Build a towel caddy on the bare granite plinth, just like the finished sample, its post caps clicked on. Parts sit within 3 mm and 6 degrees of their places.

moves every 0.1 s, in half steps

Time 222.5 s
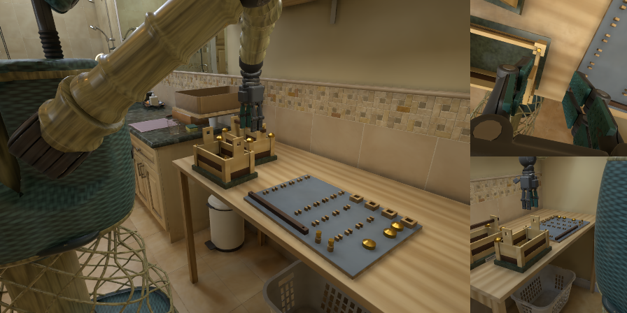C522 R517565493500600500560500420052e510467381

R560518413e506520420
R558520414498502501500e506522422
R557520416e504524423
R559524416e501526424
R560524413499502498500e497526427
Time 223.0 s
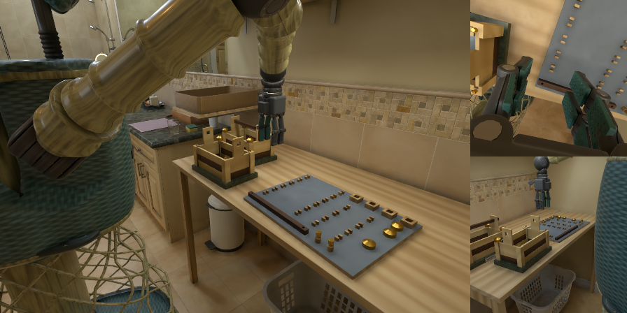C522 R533571469499600500560500420052e511474358

R560526413e497528427
R559526416497502499500e497530432
R559528416498502501500e495532432
R559530416500502500500e492530437
R558530418499502498500e491530440
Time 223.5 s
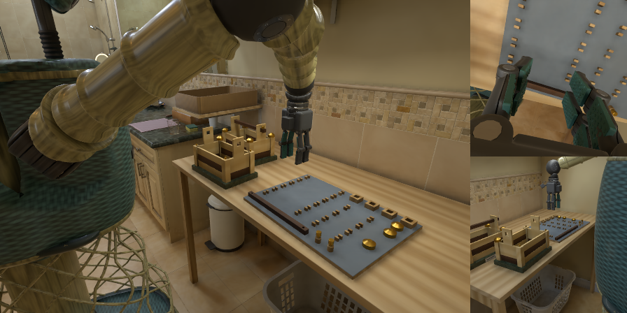C522 R549578445499600500558500418052e510483339

R557530416e492534444
R558532418498502501500e491532446
R560534418e490530451
R560534418499502498500e491534452
R558534418e489532453
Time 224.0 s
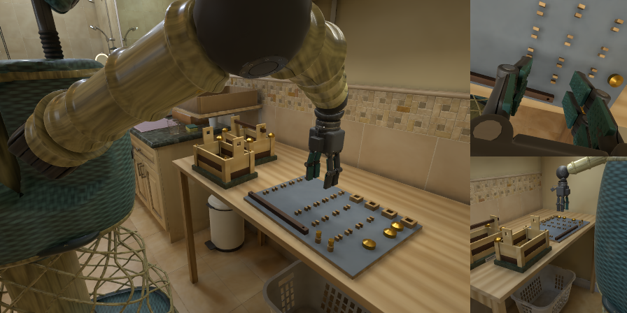C522 R564586425499600500557500418052e507492325

R556536419499502498500e491532459
R558536418e492534463
R556538419e494534468
R554540421499502498500e495532472
R551540429e497530478
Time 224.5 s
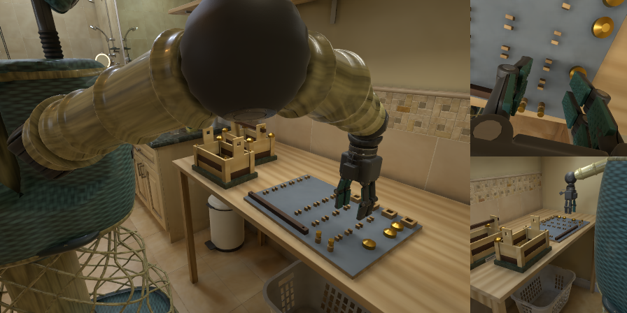C522 R580598400500600500555500417052e505501315

R545538437e499526484
R535534451e501522489
R522528465e503518495
R512524484e504512499
R503520497e505508503
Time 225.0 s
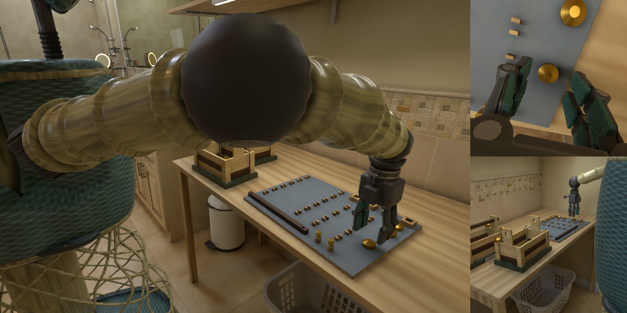C522 R587606390500600500555500417052e505507312

R501512502
R498502501
hold
hold
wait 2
R499498503
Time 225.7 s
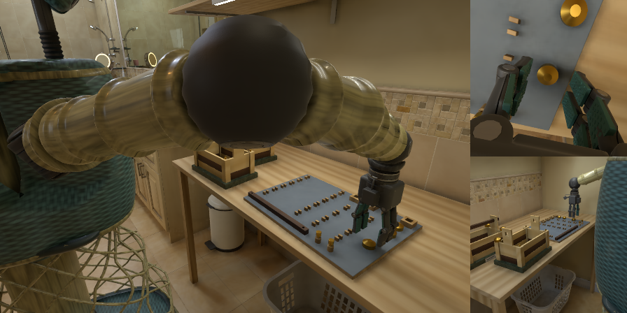C522 R587608390500600499555500417052e505507312

hold
hold
hold
R498510501
R499520503
R501528502
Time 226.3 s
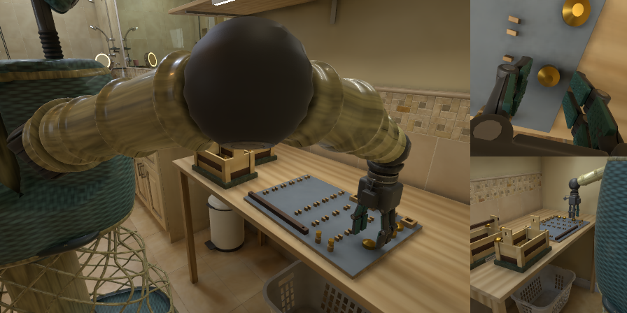C522 R587610390500600499555499417052e506508312

R500530500
R498526501
R498518501
hold
hold
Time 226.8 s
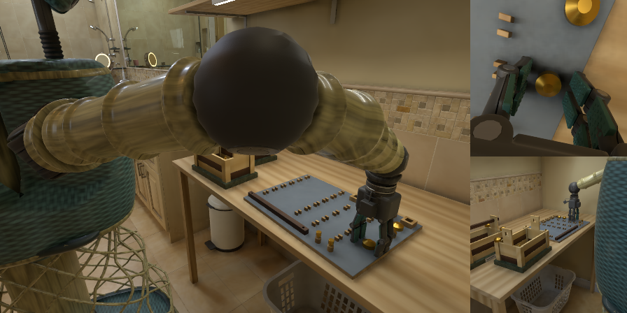C522 R587616390500600499555499417052e507510314

hold
hold
R500500500498500501460
R500500500498500501460
R499500503500500500460
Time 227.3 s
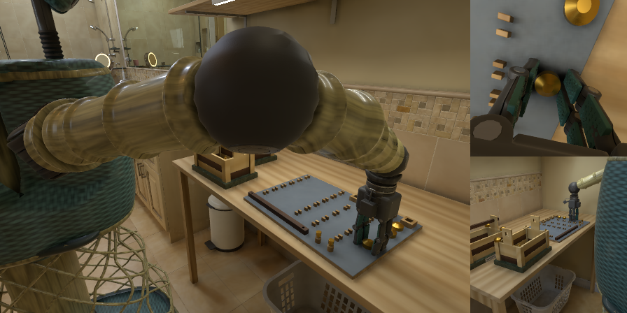C522 R587616390500600499555499417036e507509314

R499498503500500500471
R498496501e499506496
R500482500
R499468503
R490458509
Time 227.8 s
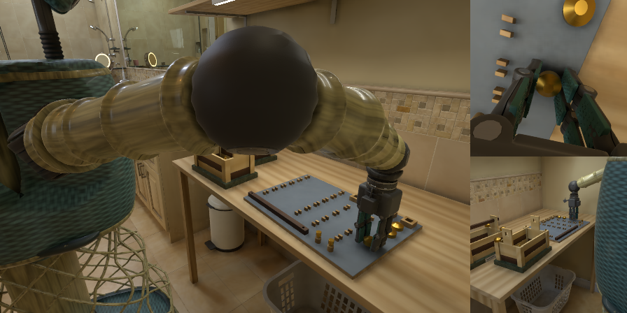C522 R587612390500600499555499417029e507509313

R481456519
R466452536e491480497
R448452553
R438452562
R432450570501498502500
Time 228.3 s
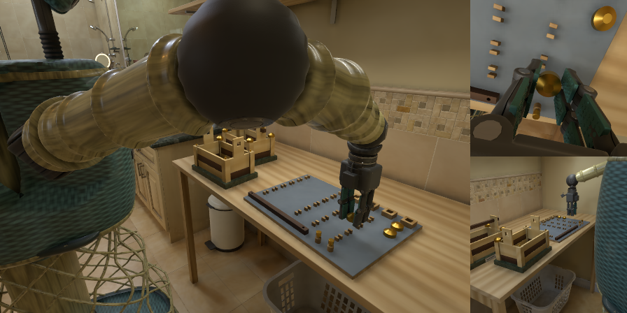C522 R577600401500600499555499417029e504502314

R429454573e499470515
R429458573501498502500e502474518
R429460573e501470523
R427462574501498502500e503466528
R428462576e505466534
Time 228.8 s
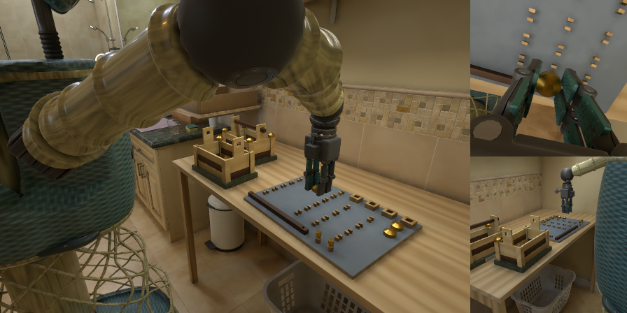C522 R558589421500600499557499418029e504493320

R429464573500498500500e505466536
R427466574e507468540
R427466574
R428468576501498502500
R428468576e507464553
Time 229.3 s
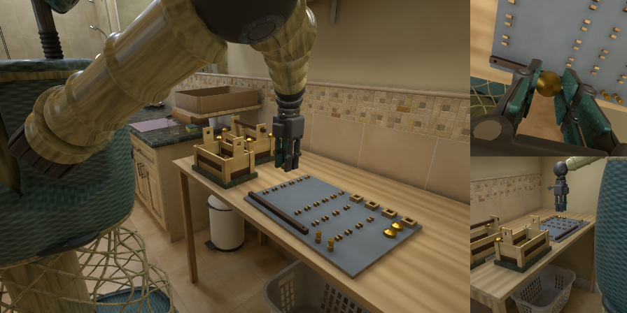C522 R538579441501600499558499419029e506482332

R427470574501498502500e507468553
R427470574e504466558
R426472577e504464564
R425472579502498499500e503464566
R426474577e499466570
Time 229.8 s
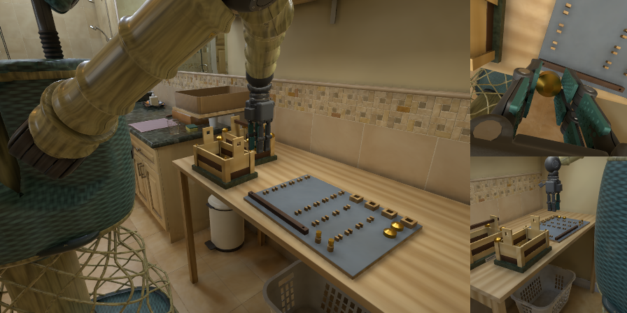C522 R518571462501600499559499419029e507472349

R427476574501498502500e499468574
R427478574501498502500e497470577
R427478578e494470580
R427482578500498500500e493472582
R426482577e492474585
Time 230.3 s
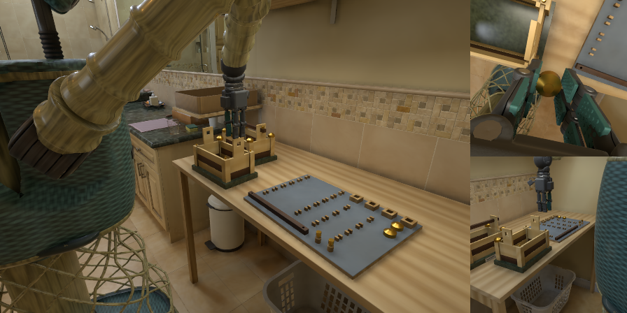C522 R498566482501600499561499420029e506463371

R426484577503498501500e489476583
R426488577503498501500e485478585
R425492579e483482590
R425494579501498502500e480484593
R425500579e478488593
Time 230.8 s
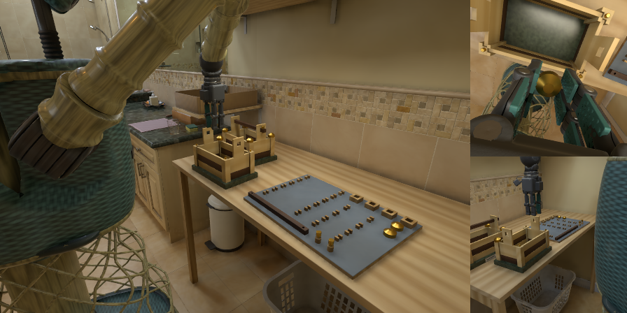C522 R478563503500600499562499421029e501457395

R426506577502498499500e478494593
R428520576e477500598
R431530573e476504596
R444550560e482514588
R459564543e489522575
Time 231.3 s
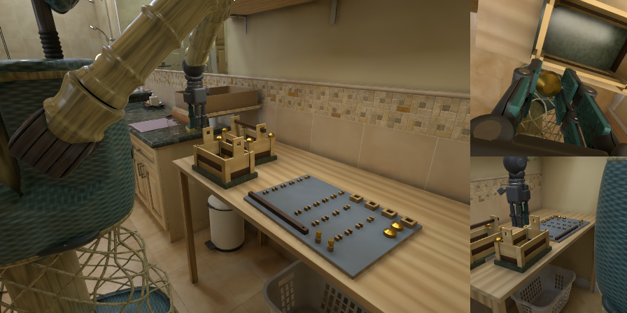C522 R459570523501600499563499422029e495457421

R478568524e499524555
R492564509
R500548500
R501532497500500500500
hold
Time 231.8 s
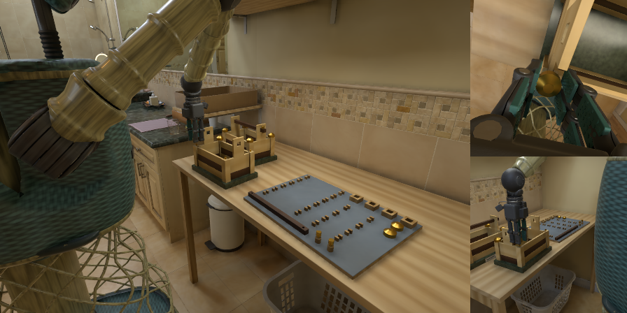C522 R456584526500600500563500422029e495462432

R500504500
hold
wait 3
R501500497
hold
hold
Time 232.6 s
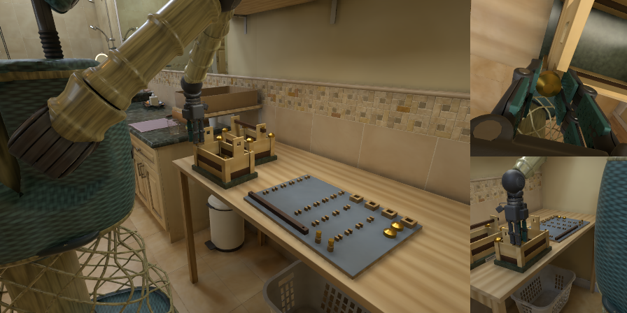C522 R456585526500600500563499422029e495462432

hold
hold
R498504501
R498510501
R498512501
R498512501e509510501
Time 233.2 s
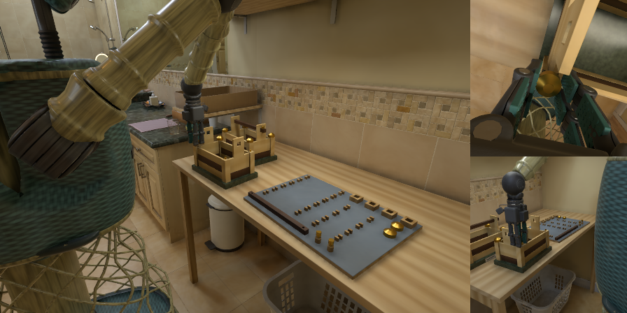C522 R456587526501600500563499422029e495463433

R500510500e509512501
R500510500e504506501
R500510500e501502504
R500512500e501502504
R500512500e501504504
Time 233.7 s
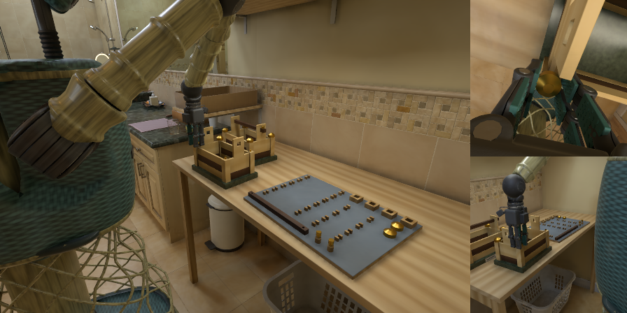C522 R456589526500600500563500422029e496464433

R499516498e500506506
R500522500e501506508
R500526500e502508512
R500498500500500500500e501500497
Re501500496
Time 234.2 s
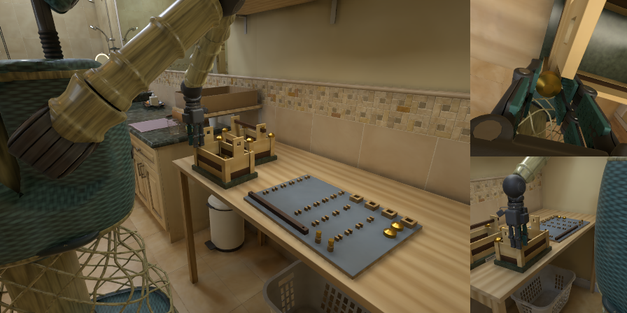C522 R456589526501600500562500422029e496464433

hold
hold
hold
hold
R500500500501500502523
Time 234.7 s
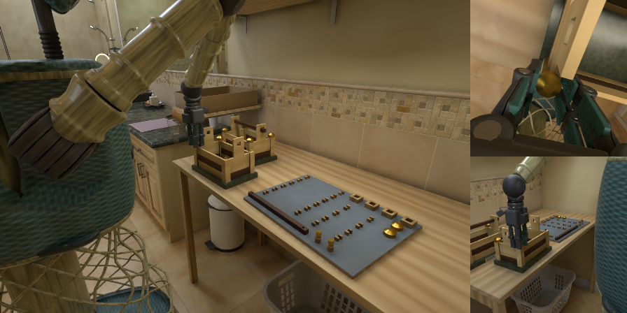C522 R456589526500600500563500422029e496465433

hold
hold
hold
R500494500
R500480500
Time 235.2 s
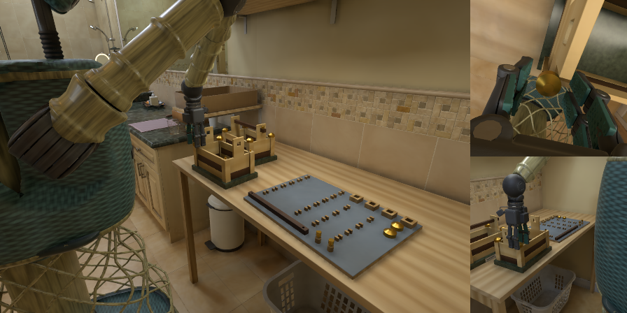C522 R456588526500600500563500422052e496465433

R500462500
R500444500
R503430497e495476466
R515426487e504480453
R531432473e510482440
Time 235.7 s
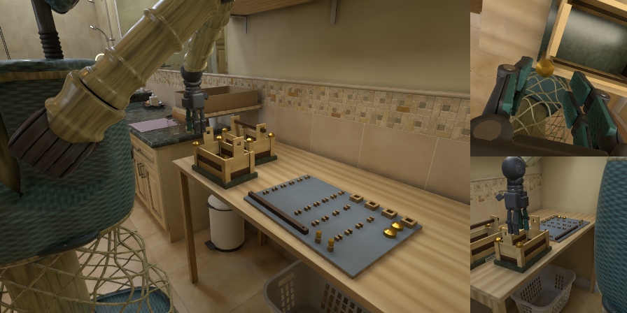C522 R458572524500600501563500422052e495459424

R555446455498498501500e519490422
R571462441e526498412
R582478434e531506406
R585488431500498500500e531510406
R583498431e528516411
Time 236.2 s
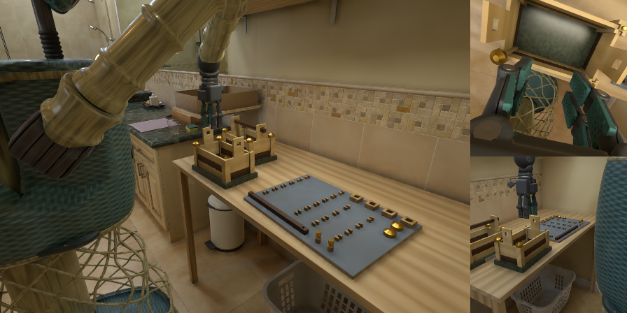C522 R479564507499600500564501423052e502459400

R585502431e525518414
R585508431497498499500e522522417
R585510431e520524418
R583514431e518528420
R583516431499498498500e515528422
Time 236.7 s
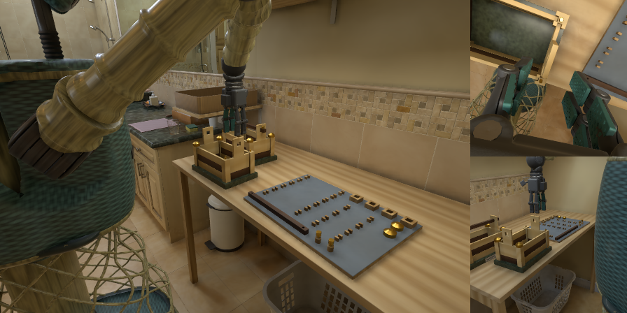C522 R502566488499600500565500424052e508465377

R583516431e511528425
R583518431e510528427
R585520431e509532432
R583522433e506532435
R583522433499498498500e504532440
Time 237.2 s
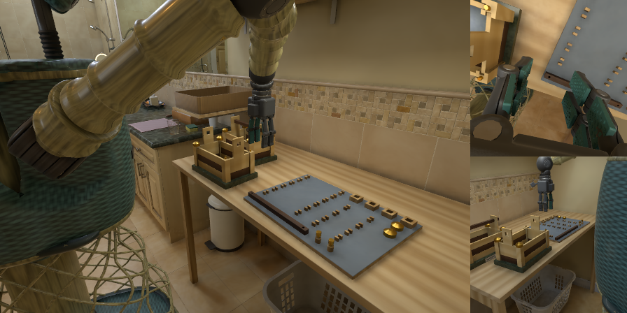C522 R525572469499600500565500424052e511474357

R583522433e502534442
R583524433e503534444
R583524433498498501500e502534449
R582526434e502532453
R580526434499498498500e498530456
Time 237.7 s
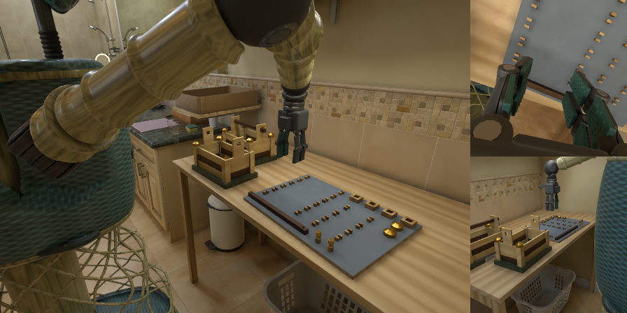C522 R547579450499600500567501426052e511484342

R582528434e500532460
R583530433e501534464
R583530433e502534468
R582530434499498498500e502532472
R580530434e503532476
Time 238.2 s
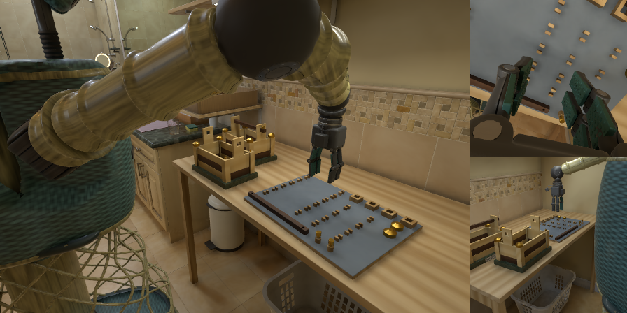C522 R570587431499600500568500427052e512494332

R580530436e505532482
R582534434e506532486
R582534434499498498500e507530489
R582536434e510534492
R578536437e511534496
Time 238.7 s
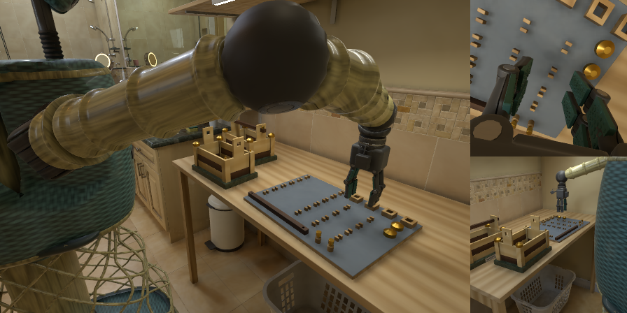C522 R592596413499600500569501427052e513503328

R573538441e513534500
R564534450e512528505
R550530461e511524507
R536526474e511520509
R517524488e508516504
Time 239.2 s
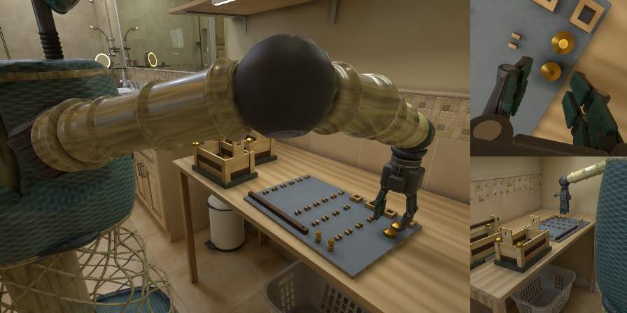C522 R605605401499600500568501427052e516510329

R506520498499498498500
R501512502
hold
R498498501
hold
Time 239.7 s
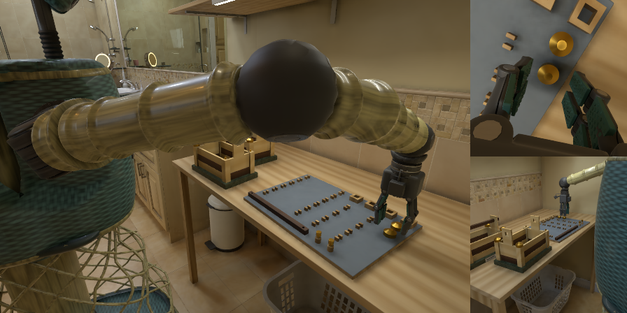C522 R606608401500600499569500428052e517512329

hold
hold
R499498503
hold
R499498503
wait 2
R498508501
R498518501
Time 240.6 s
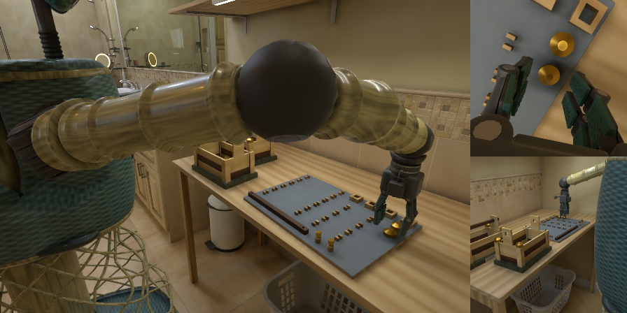C522 R606609401500600499569500428052e517512329

R500526500
R500530500
R498526501
R498518501
R498508501
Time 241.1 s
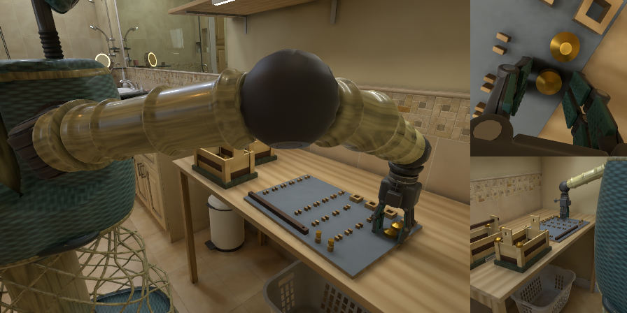C522 R606616401500600499569500428052e518514330

hold
hold
R501498502500500500460
R501498502500500500460
R500498500500500500460
R498498501500500500462
